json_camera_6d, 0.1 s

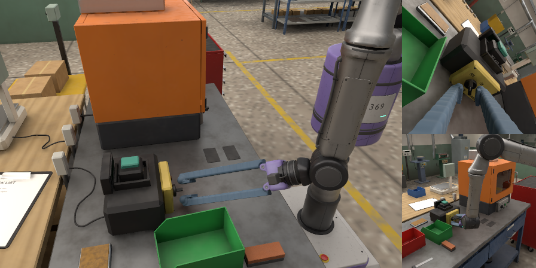R -40 170 915, -85 22 48, -14 -97 20, 33. Camera 700, 0 -84 -55
{"arm": {"position": [-0.040, 0.170, 0.915], "rotation": [-0.509, -0.100, -0.855, -0.138, -0.971, 0.195], "gripper": 0.033}}

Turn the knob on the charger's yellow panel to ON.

{"arm": {"position": [-0.046, 0.171, 0.918], "rotation": [-0.501, -0.101, -0.860, -0.138, -0.971, 0.194], "gripper": 0.033}}
